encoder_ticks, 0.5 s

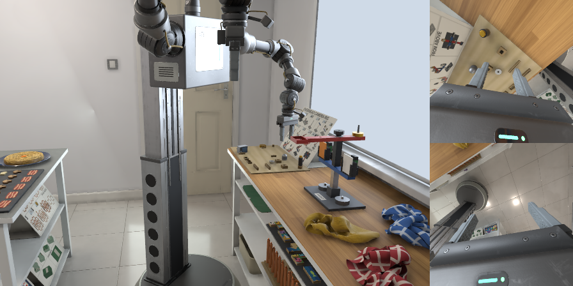R joints -28 138 27 110 -64 34 113, 459 -420 558, 0 0 -100, 48 -88 0, 110. L joints 77 71 -123 114 -50 -21 -78, 319 461 173, -1 0 -100, -43 -90 0, 53. Torso joints 930. Base. Camera 905 -1287 629, -49 84 -26, 86 50 0
1727,3613,2359,3302,1319,2435,3332,110,2925,2851,653,3350,1483,1809,1161,53,930,0,0,2048

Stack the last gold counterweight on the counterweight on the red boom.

1727,3613,2359,3303,1318,2435,3332,110,2791,2991,617,3275,1686,1836,735,56,930,0,0,2048
